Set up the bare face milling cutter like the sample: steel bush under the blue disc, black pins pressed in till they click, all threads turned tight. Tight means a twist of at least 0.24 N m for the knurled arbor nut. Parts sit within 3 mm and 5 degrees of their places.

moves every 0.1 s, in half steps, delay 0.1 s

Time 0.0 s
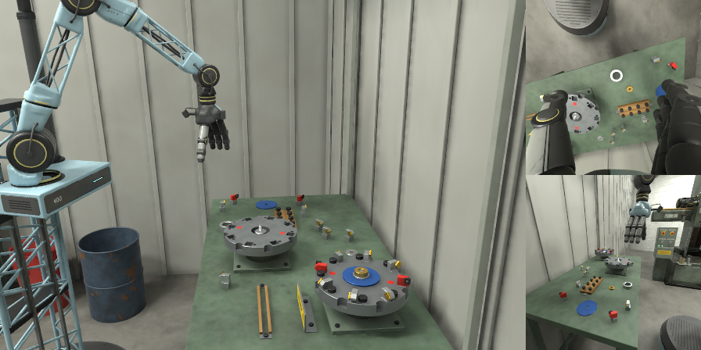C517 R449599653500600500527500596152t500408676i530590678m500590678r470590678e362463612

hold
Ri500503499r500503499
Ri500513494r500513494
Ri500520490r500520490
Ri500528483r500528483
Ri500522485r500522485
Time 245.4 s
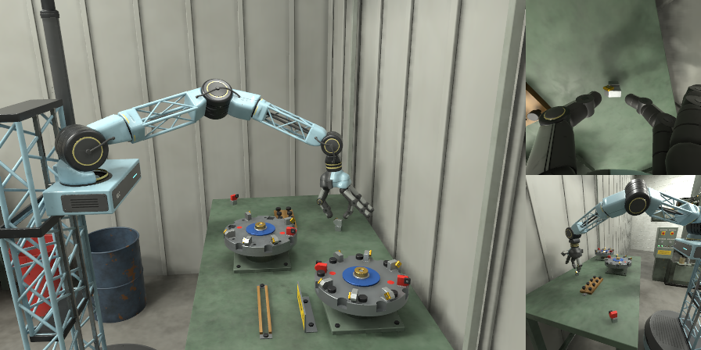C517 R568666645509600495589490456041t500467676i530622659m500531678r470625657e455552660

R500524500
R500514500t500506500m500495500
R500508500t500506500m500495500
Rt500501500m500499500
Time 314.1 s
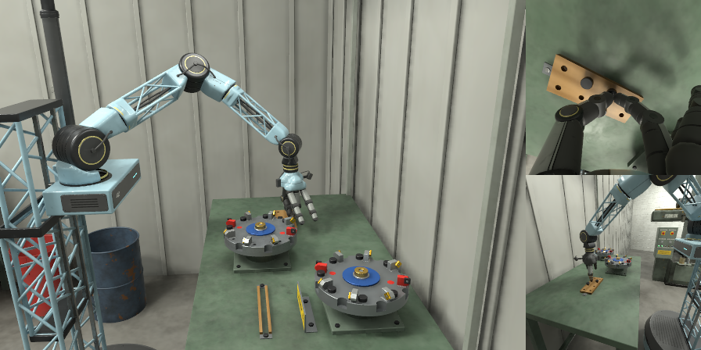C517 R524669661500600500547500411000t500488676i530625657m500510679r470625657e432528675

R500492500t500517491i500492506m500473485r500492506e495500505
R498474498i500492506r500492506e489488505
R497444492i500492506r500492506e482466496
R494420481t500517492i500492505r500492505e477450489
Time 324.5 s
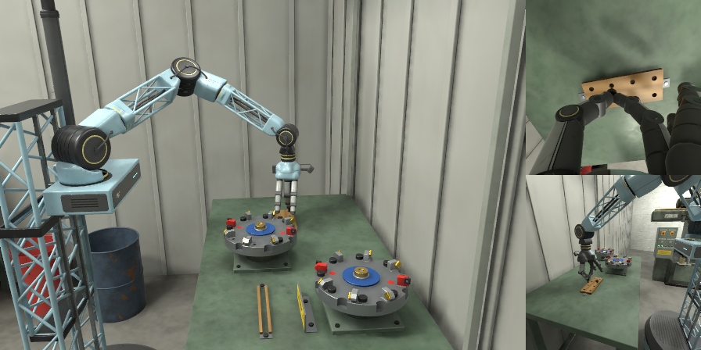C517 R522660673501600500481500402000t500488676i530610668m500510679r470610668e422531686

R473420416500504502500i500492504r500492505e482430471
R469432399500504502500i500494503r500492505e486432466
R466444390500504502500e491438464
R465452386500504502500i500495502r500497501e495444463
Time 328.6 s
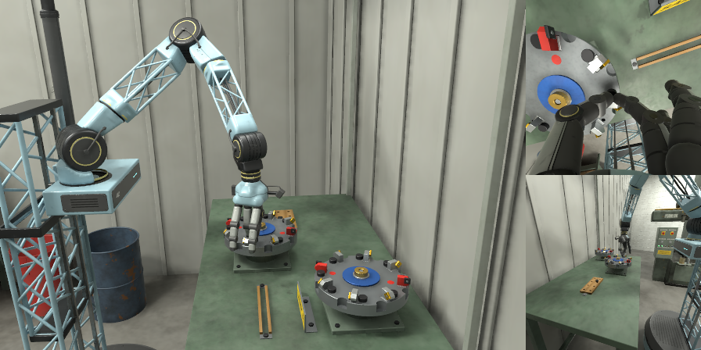C517 R489644565501600500466500406000t500488676i530595676m500510679r470595676e439498638

R500514500
R500512500
R500516502
R500520500
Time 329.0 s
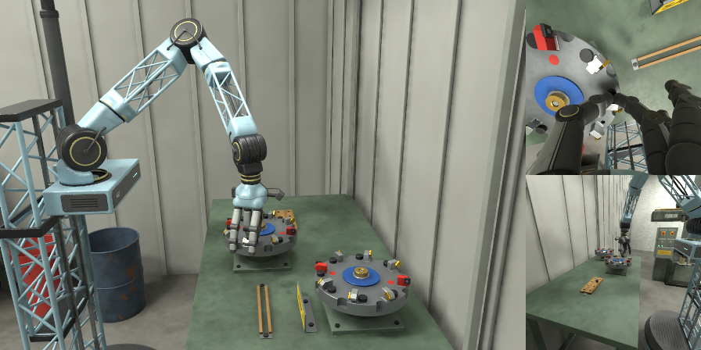C517 R489646565501600500466500406000t500488676i530595676m500510679r470595676e440499637

R500522500
R500520500
R502516500
R502512500
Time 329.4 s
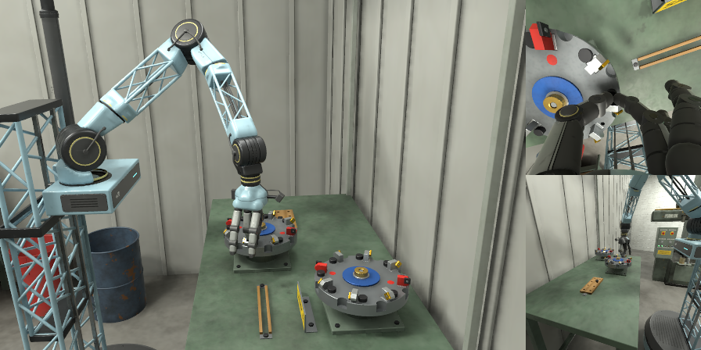C517 R489647565501600500466501406000t500488676i530595676m500509678r470595676e441500637

R502506500
hold
hold
R500502500t500517492i500501499m500474486r500501499
R500498500t500510495i500512494m500484492r500512494
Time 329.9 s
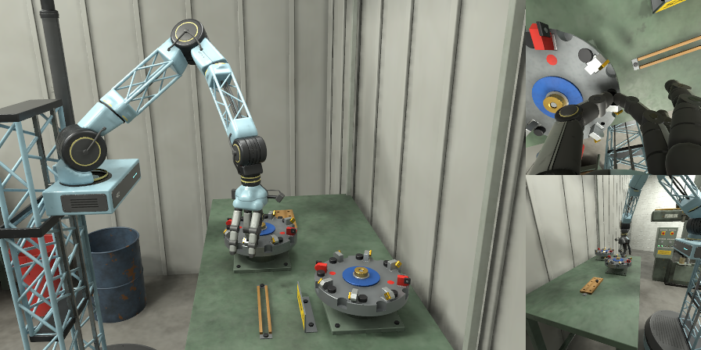C517 R489647565501600500466500406000t500488676i530595676m500509679r470595676e441500637

Rt500500498i500523486m500498497r500523487e501506510
Rt500496500i500522487m500505500r500522487
Rt500495500i500516489m500506500r500516489
Ri500511491m500506501r500510491
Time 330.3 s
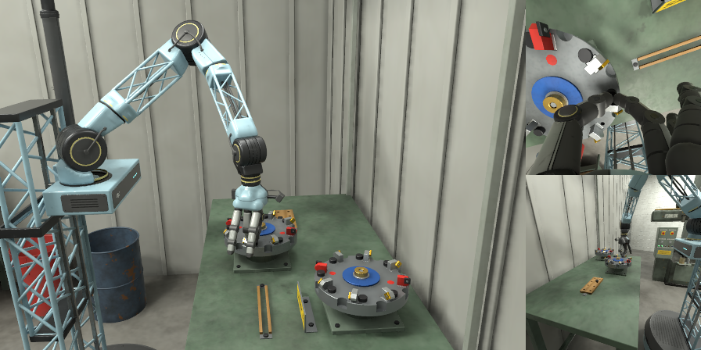C517 R489647565501600500466500406000t500487675i530614665m500510677r470614666e441501638

R500498500t500498500m500503500
R500488502m500501500r500504496
R500474502m500499500r500503497
R501460506500502500500i500505496r500503497
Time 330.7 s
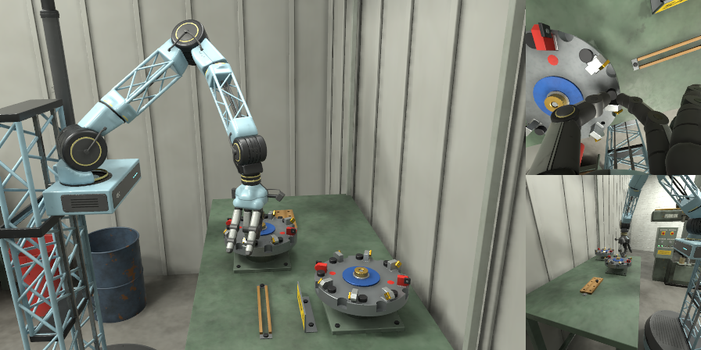C517 R489646565501600500466500406009t500483676i530621660m500515678r470620661e440500638

R504450519
R510450548500504502500i500503497r500503497
R518454579500508502500r500503497
R526464604500510500500r500503497e448498570
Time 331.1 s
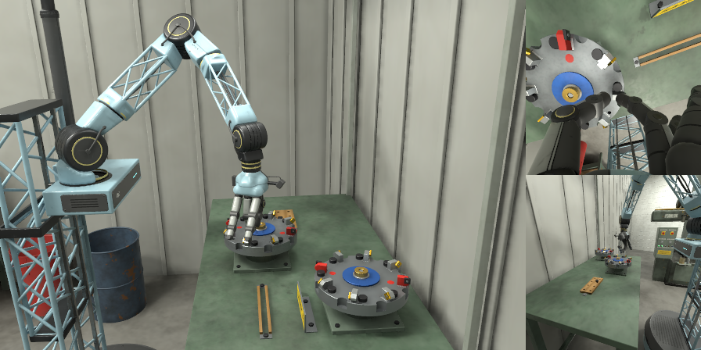C517 R490636570501600500464500407008t500483675i530625657m500514678r470618663e433495642

R529472617500512500500r500503497e450508574
R528482623500512502500r500504496e454514570
R528490623502512500500e459516565
R530496623502512500500r500506495e464522560
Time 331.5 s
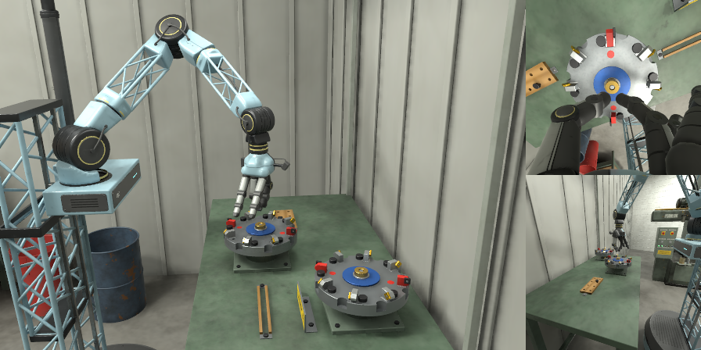C517 R496630594500600499456499410008t500483675i530625657m500514678r470615665e422495657

R530500623502512500500e468528556
R530508623502512500500e472532555
R528514621502512500500r500505496e479536552
R528522619500512500500r500505496e483540548
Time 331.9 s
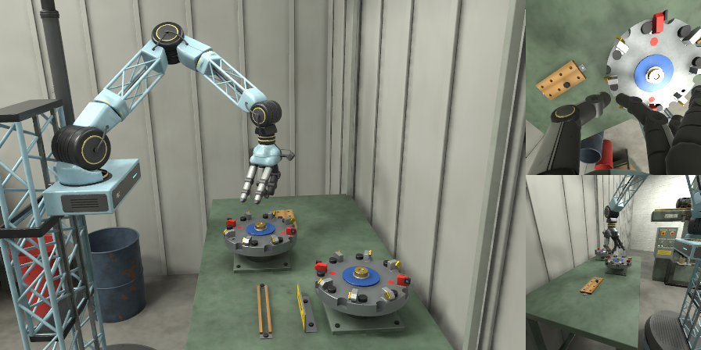C517 R503630621500600499448500415008t500483675i530625657m500514678r470618663e414502671

R529532617500512500500r500505496e488546547
R527546615502510500500r500504496e496554544
R526558604502510498500r500503497e503558541
R523574586502508498500e509562536
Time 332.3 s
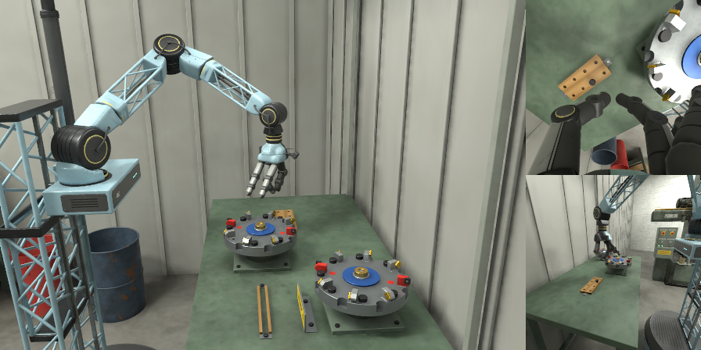C517 R509637647499600499440499420008t500483675i530625657m500514678r470622659e412512681

R517582565502506498500e514562528
R511578538
R504562515
R500538502
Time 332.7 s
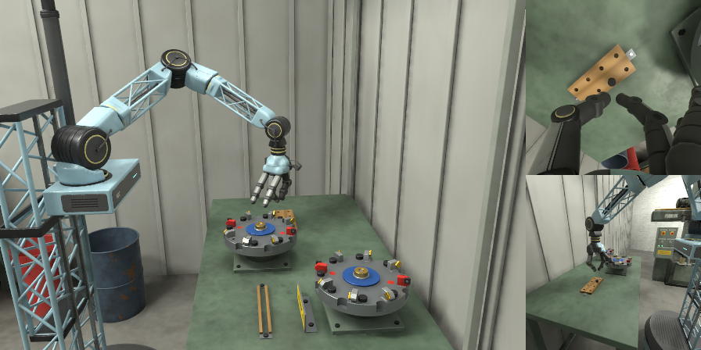C517 R512654661499600499436499423008t500483675i530625657m500514678r470624657e414526688

R500522498
hold
R500502498
hold
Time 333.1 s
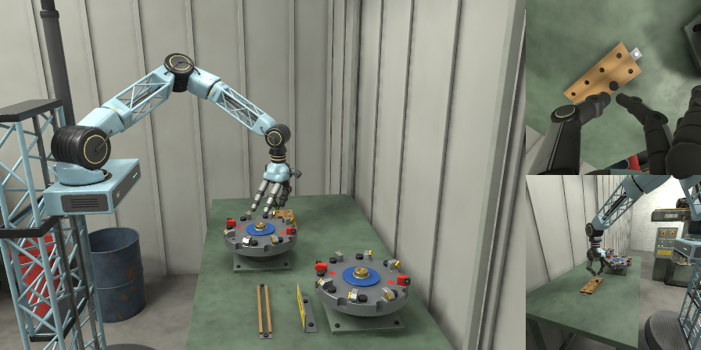C517 R512660662500600500437500423008t500483675i530625657m500514678r470624657e416529688

hold
R501512496
R499524494500502500500
R499534494e509524505
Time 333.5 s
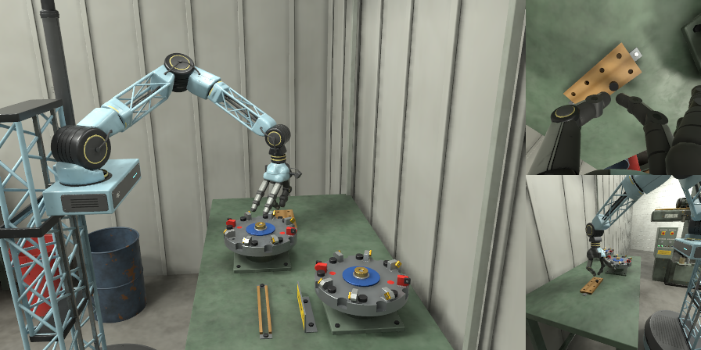C517 R512660662500600500437500423008t500483675i530625657m500514678r470624657e417529688

R499536496
R498532498
R500524500t500501500m500498500
R500514500t500504500m500495500
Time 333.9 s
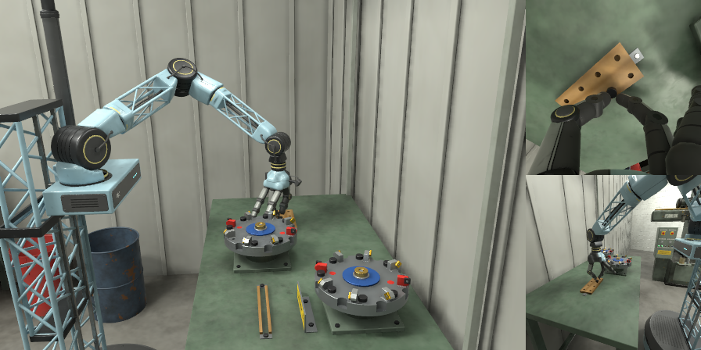C517 R512668661500600500436500423008t500483675i530625657m500514678r470624657e419533689

R500508500m500495500
Rt500504501m500498500
Rt500505500m500500499
Rt500506500
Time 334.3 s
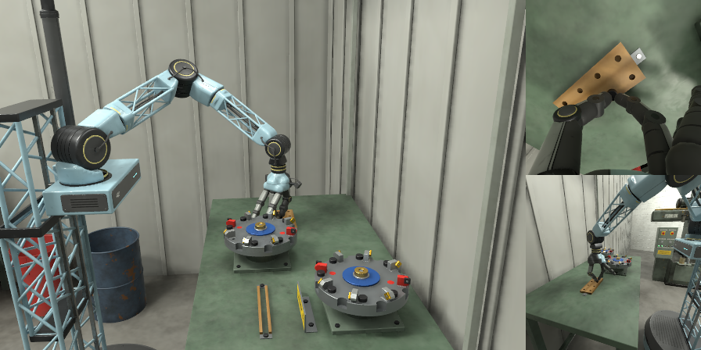C517 R512669661500600500436500423004t500485676i530625657m500512679r470624657e419534689

Rt500504498i500499501m500492497
R498502498t500509495i500494505m500482493r500494505
R498492498t500514492i500493506m500474488r500493506
R498476498t500516492i500493506m500474487r500493506
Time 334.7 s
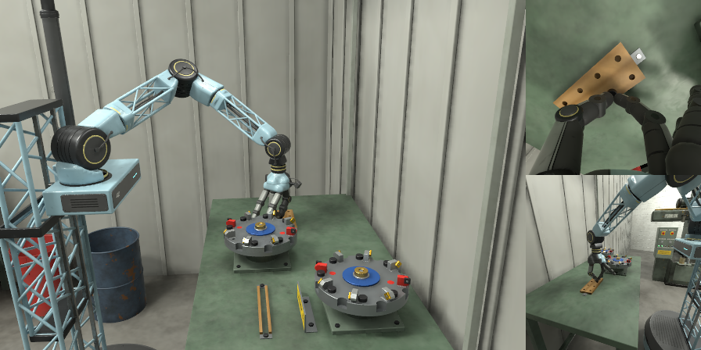C517 R512669661500600500436500423000t500488676i530622659m500510678r470622659e419534689

R497448495t500516492i500492506r500492506e482472500
R493424489500502500500i500492506r500492506
R484410470500504500500i500492506r500492506
R475402446500508500500i500492505r500492505e470430480
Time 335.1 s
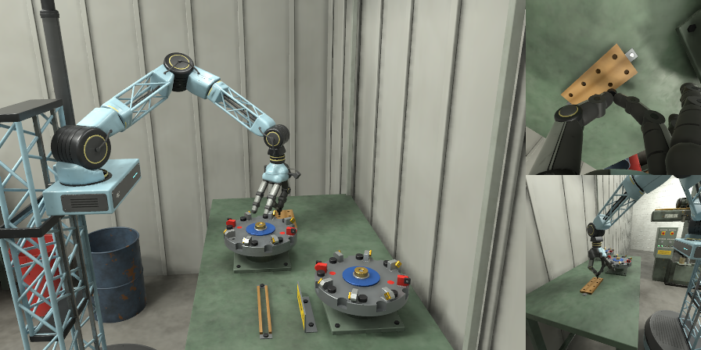C517 R510654658501600500435500424000t500488676i530612667m500510678r470612667e415524687

R465404429500510502500i500492505r500492505e469432478
R460412422500512502500i500492505r500493504e471434474
R459420414500514502500i500492504r500492504e474436470
R456426409500514502500e476438468
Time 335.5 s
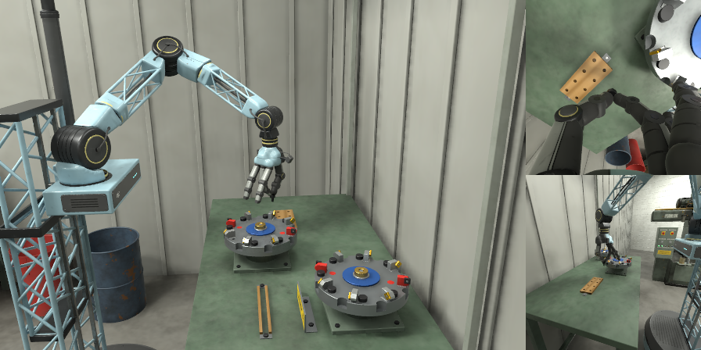C517 R503635641501600500428501430000t500488676i530602673m500510678r470602673e408509681

R452432405500514502500r500495503e478444467
R453438403500514502500i500496502r500495502e480448467
R451444399500514502500e484452466
R450450396498516502500
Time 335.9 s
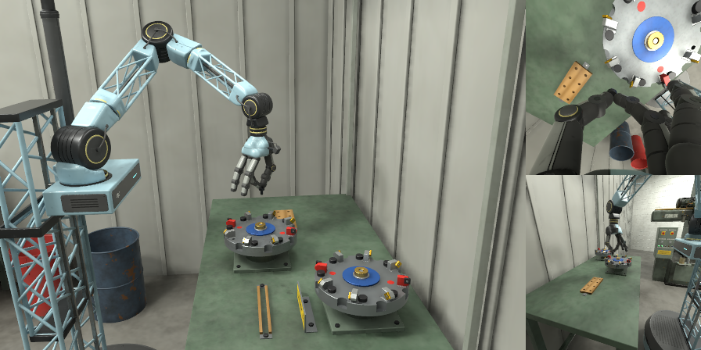C517 R494622624501600501422501437000t500488676i530597675m500510678r470596676e404499675

R448460394498516502500
R448470392500516502500
R447484388500516502500e515476464
R447502388498516502500
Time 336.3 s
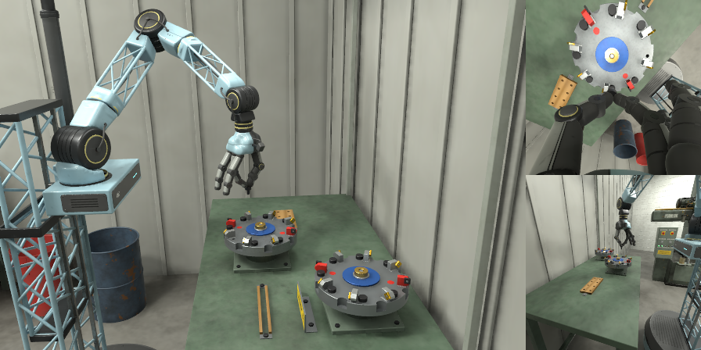C517 R482614601501600501415501447000t500488676i530595676m500510678r470595676e403489666

R453532399498516502500
R459558412498514500500
R472582436498510500500e568528475
R481592461498506500500e571540483
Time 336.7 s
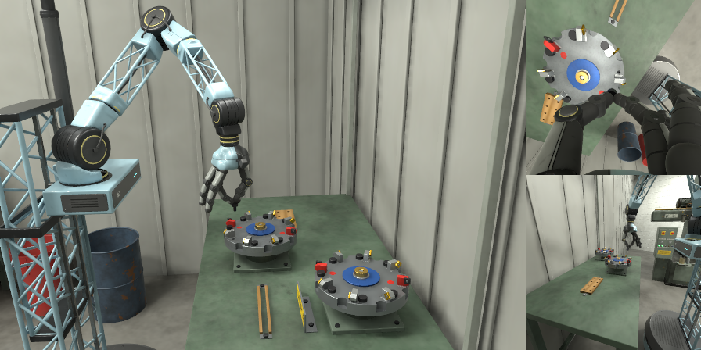C517 R472623580501600501410501456000t500488676i530595676m500510678r470595676e412488657

R491582481
R497560492
R498538498
R500522502
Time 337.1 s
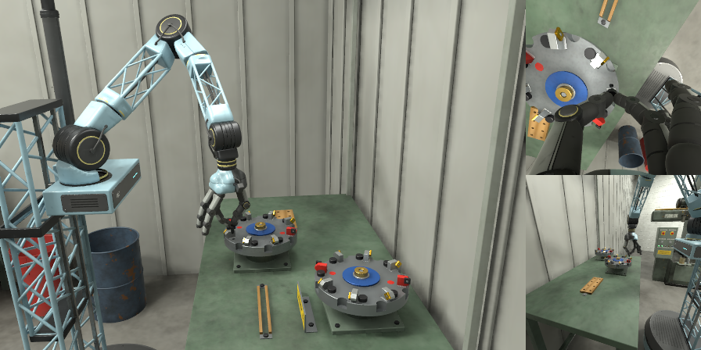C517 R470639576500600500409500458000t500488676i530595676m500510678r470595676e425496654

hold
hold
hold
hold
